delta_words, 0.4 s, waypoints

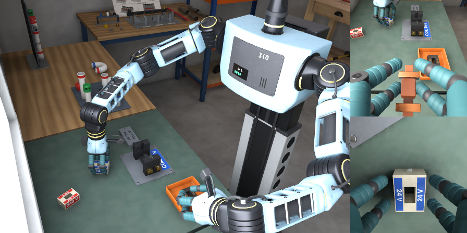R -231 790 805, 0 100 0, 2 0 -100, 51, tips 19 -34 130, 19 34 131, -19 34 131, -19 -34 131. L 67 607 509, -39 57 72, 88 0 48, 15, tips 19 15 131, 19 -16 131, -19 -16 131, -19 16 131. Base. Camera 815, 3 58 82, 100 -5 0

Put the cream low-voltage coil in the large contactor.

R right 1 down 3 cw 1 open 1t500500500i500500500m500500500r500500500 L right 0 tipaway 0t500500500i500500500m500511496r500489496 B500500500
